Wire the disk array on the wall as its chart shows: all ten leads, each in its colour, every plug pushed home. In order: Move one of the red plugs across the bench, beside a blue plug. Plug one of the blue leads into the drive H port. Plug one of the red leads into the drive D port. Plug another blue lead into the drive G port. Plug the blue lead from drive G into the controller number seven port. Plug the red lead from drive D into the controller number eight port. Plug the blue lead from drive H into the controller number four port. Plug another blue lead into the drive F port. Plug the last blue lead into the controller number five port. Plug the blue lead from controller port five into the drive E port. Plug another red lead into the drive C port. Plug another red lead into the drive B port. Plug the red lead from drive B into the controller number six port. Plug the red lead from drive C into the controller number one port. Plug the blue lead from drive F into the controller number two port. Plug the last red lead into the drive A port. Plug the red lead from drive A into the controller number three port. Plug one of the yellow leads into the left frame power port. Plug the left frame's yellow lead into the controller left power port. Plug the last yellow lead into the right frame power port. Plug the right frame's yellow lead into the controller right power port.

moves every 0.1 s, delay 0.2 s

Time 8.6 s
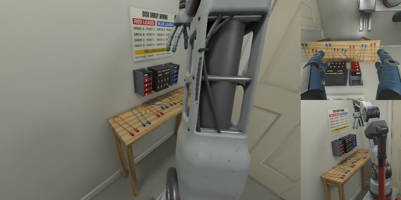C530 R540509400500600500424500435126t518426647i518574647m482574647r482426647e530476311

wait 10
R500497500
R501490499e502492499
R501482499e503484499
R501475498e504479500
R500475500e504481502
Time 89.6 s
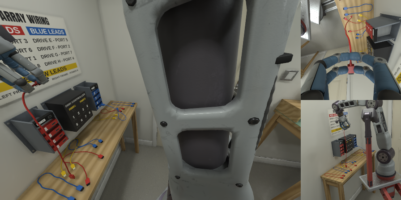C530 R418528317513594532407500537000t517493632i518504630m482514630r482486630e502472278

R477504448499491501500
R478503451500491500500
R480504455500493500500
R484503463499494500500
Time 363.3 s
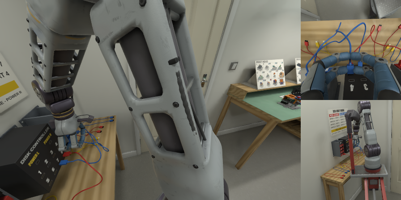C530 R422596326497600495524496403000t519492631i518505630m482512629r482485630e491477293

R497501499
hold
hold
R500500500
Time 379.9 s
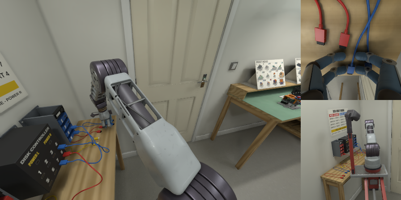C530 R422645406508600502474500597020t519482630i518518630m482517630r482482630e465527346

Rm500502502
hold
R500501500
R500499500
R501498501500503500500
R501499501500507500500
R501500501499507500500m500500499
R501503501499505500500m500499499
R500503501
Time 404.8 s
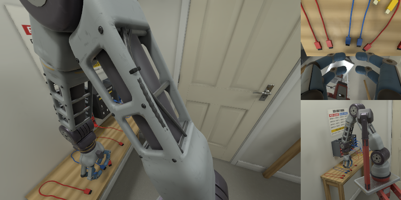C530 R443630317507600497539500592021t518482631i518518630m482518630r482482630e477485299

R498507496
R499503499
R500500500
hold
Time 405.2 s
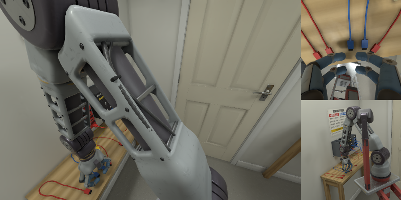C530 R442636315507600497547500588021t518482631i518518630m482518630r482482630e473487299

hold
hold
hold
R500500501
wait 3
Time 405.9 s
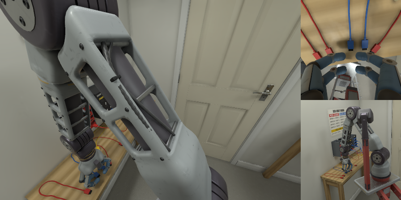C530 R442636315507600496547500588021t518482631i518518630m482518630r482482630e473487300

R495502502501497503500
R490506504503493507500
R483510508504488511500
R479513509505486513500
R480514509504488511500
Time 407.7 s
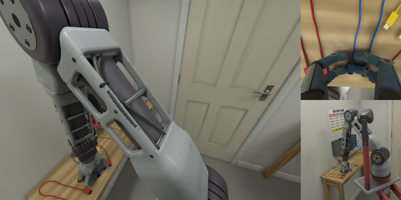C530 R431644321487599504527500596010t518487631i518513630m482515630r482485631e467493304

hold
hold
hold
hold
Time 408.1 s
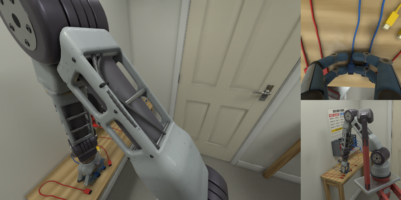C530 R431644321487599504527500596007t518488629i518511629m482514629r482486630e467493304

hold
hold
hold
hold
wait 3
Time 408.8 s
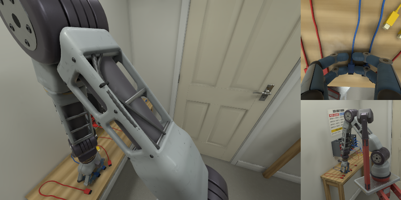C530 R431644320487599504527500596007t518488629i518511628m482514629r482486630e467493304

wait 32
R499501499
R498501497
R498500495500500499500
R498501494
R497501495500500499500i500499499r500504498
R498501497i500500499r500503499
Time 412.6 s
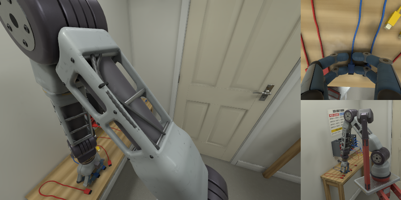C530 R430644319488599503527500596007t518488629i518511628m482514629r482486629e466493303

Ri500500499
Ri500500501
Ri500500501
hold
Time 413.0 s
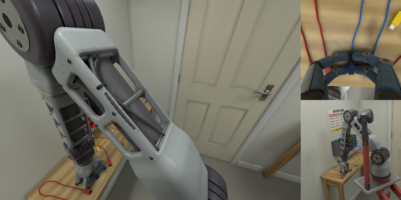C530 R430644318488599503527500596006t518488629i518511628m482515629r482486629e466493302

hold
Rt500499500i500501500m500497499
Rt500497501i500503501m500499500r500500501
R500501500499500499500t500495502i500506502m500502501r500497501
Rt500495502i500506502m500503502r500496502
R499501500498500496500m500503502r500495501
R498500500498501493500r500498501
R498502501497501489500r500499500
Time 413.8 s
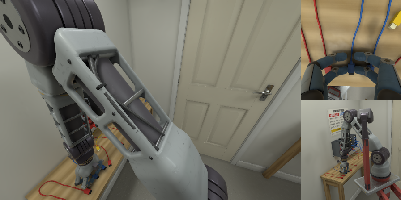C530 R430645318490599502527501596017t518483631i518516630m482516630r482484630e465493302

R498503501497501488500
R498504501498500491500
R499503500499500495500
hold
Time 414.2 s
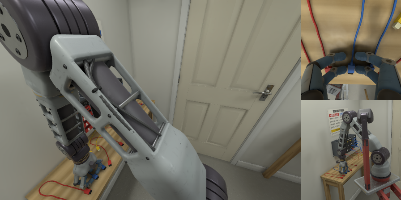C530 R430645318505600498528500596019t518482631i518517631m482518631r482482631e461496303

hold
Ri500501500m500500499
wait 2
R500501501
R501499501i500501501m500501501
hold
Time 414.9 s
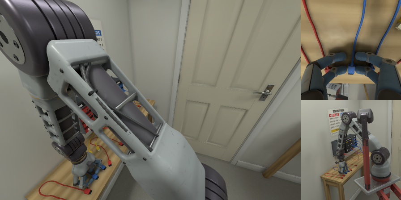C530 R429646318507600498528500596019t518482630i518518630m482517630r482482631e461497303

R501498500
R500500500
R501501500
R501503501i500499500
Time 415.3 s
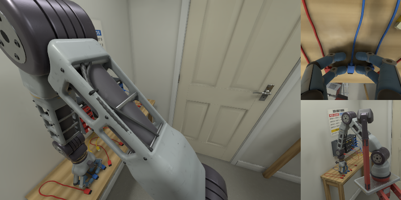C530 R430645318507600498528500596020t518482631i518518631m482518631r482482631e461497303

hold
R500502500
hold
hold
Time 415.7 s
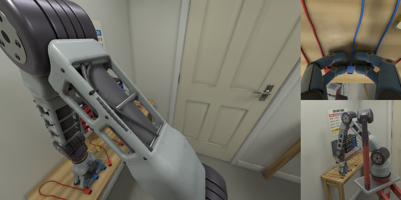C530 R430645318507600498528500596019t518482631i518518631m482518631r482482631e461497303

hold
Ri500501500
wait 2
R500502500t500503500i500496500m500497500r500504500
Rt500505500i500495500m500495500r500505500
Rr500505500
Rt500503500i500495500m500501500r500501500
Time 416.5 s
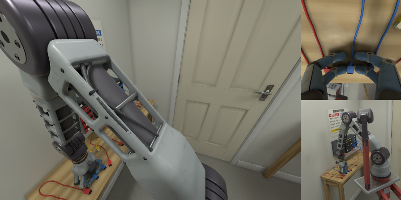C530 R430645318507600498528500596014t518485631i518515630m482516630r482485631e461497303

Rt500503500i500495500m500501500
Rt500503500i500495500r500500499
Rt500503500i500495500
Rt500503500i500495500
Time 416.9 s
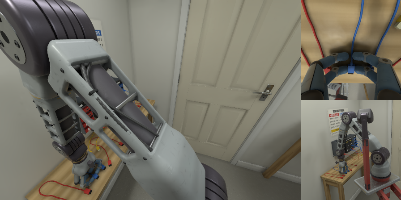C530 R430646318507600498528500596005t518489630i518510631m482516630r482485631e461497303

Rt500503500i500495500
Rt500503500i500495500
Rt500504500i500495500
Rt500499499i500499499
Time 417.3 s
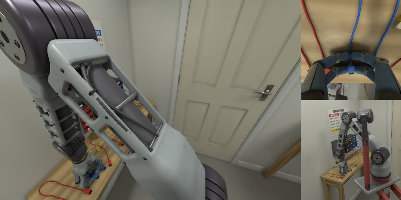C530 R430645318507600498528500596000t518491631i518507631m482516630r482485631e461497303

Rt500506495i500489493m500489495r500511495
Rt500513490i500479484m500480487r500521487
Rt500518487i500474478m500474482r500526481
Ri500474479m500475483
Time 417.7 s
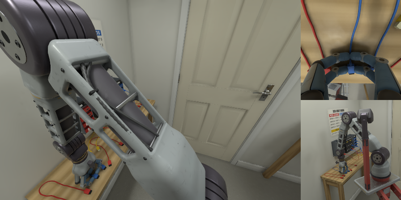C530 R430646318507600498528500596000t518492630i518506630m482514629r482486630e461497303

Rr500526482
hold
R500500500
R500496500
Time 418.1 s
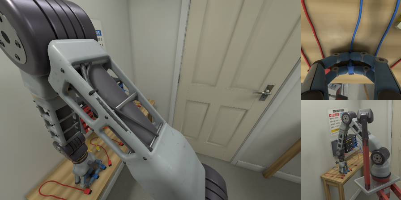C530 R430646318507600498528500596000t518492630i518506630m482514629r482486630e461497303

R500490500r500526481
R500484500
R500483500
R500486500
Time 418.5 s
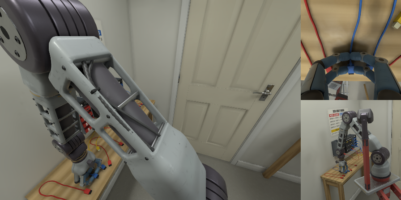C530 R430642318507600498528500596000t518492630i518506630m482514629r482486630e463495302

R500492500
hold
hold
R500500500
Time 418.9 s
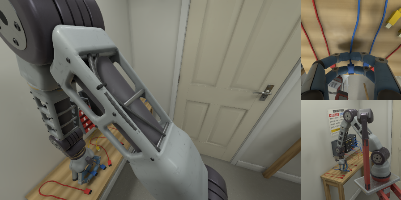C530 R430638318507600498528500596000t518492630i518506630m482514629r482486630e466492301

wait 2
R501495500500499500500
R502488501500498499500
R505477501500496499500
R506467502500494499500
R510455502500491499500
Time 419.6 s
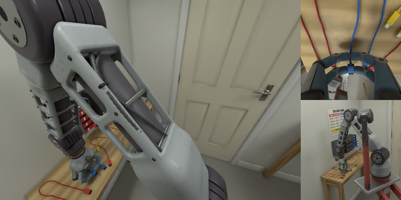C530 R431633319508600498525500597000t518492630i518506630m482514629r482486630e470489299

R511447503500490499500
R512442502500488499500
R512440502499487498500
R511439501500485496500
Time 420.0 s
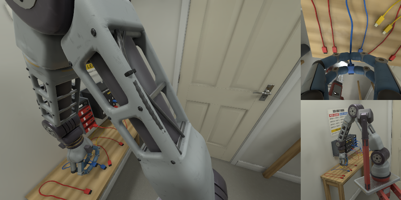C530 R435616319509600499514500599000t518492630i518506630m482514629r482486630e486479293

R510440499500484495500
R509441497500481495500
R509441496500479494500
R509440494502477493500
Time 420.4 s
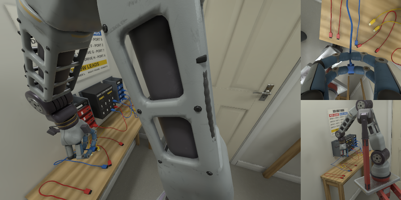C530 R439591319513599501492500600000t518492630i518506630m482514630r482486630e502472285

R508441493502476492500
R508441493503476493500
R508441495503477493500
R508441496503477494500
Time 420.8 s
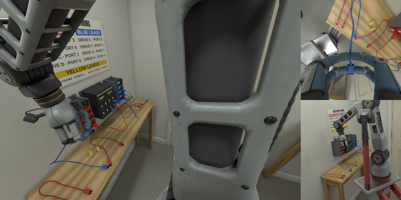C530 R443566317520597509460500591000t518492630i518506630m482514630r482486630e514470278

R506444500503477494500
R501448507504477495500
R494454514503477497500t500517487
R483465521502479498500
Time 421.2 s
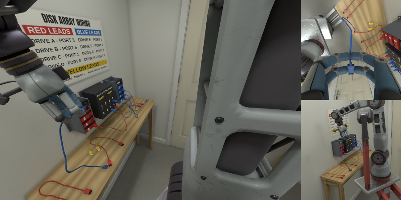C530 R446542317523595521432500573000t518493630i518505630m482514630r482486630e522469275

R474476525501482499500
R463488527501485499500
R457496526501488500500
R452504523500490500500m500475482
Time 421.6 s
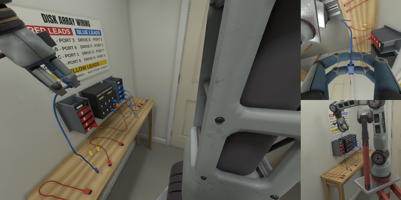C530 R439528326517594529414500551000t518493630i518506630m482514630r482486630e515470277

R454508521500491500500
R463512519501492500500
R475516519501494500500
R493518519500496501500
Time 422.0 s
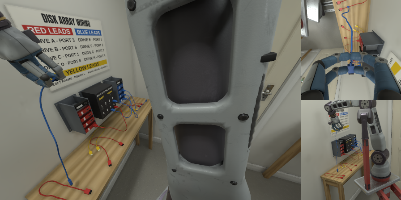C530 R420530335514594531408501538000t518493630i518506630m482514630r482486630e499473284

R508520521500497501500
R523520522
R529521524
R534520526
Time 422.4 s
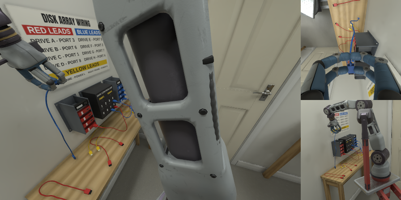C530 R418537344512594532406500533000t518493630i518506630m482514630r482486630e499473286

R535520526
R535522524500498500500
R533524521499495500500r500527481
R530527517498491500500
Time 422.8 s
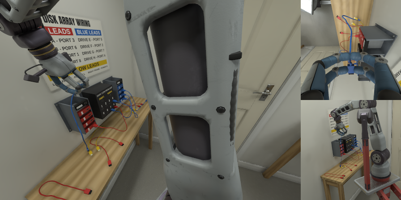C530 R432546354511594532405500533000t518493630i518506630m482514630r482486630e506472286

R527531512497486501500
R524536507496480501500
R522539504496476500500
R520541501495473500500
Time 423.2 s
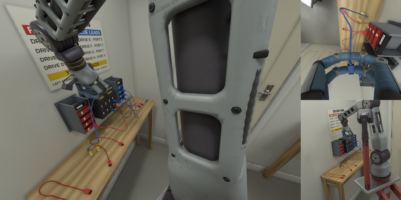C530 R444558360505595530401500517000t518493630i518505630m482514630r482486630e512471285

R519541500494472500500
R519541501494472499500
R519541502495472498500i500474478
R518540504495471498500
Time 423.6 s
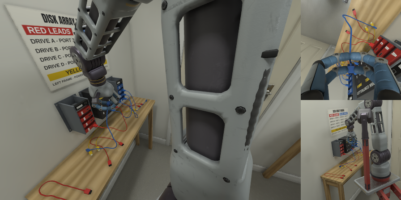C530 R452575361495597523402500479000t518493630i518505630m482514630r482486630e513471287

R516538507495470498500
R513534512495468497500
R509530516496467496500
R502525523497467497500
